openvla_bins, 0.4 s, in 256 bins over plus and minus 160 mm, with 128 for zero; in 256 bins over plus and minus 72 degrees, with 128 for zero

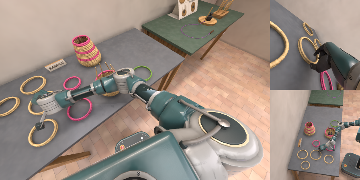R -498 69 533, -27 15 95, -93 -29 -22, 17, tips 15 25 124, 15 69 125, 6 44 74, -10 40 66, -21 39 59. Base. Camera 535, 0 -51 -86

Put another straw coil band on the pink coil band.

130 135 138 128 128 128 18 128 132 128 128 124 128 128 128 128 128 128 128 128 128 128 128 128 128
